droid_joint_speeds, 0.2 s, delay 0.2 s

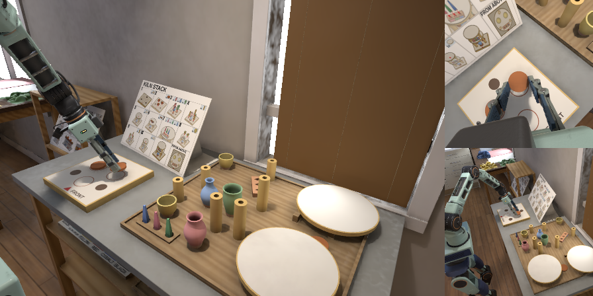R joints -54 59 -8 81 -29 40 103, 512 370 80, 36 -23 -90, -51 -86 1, 49. Torso joints 427. Base. Camera 55 -403 539, 73 52 -44, 59 -81 2

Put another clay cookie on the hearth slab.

[-0.01, 0.02, 0.00, -0.02, 0.00, 0.00, 0.01, 0.70, 0.000, 0.000, 0.000, 0.00]
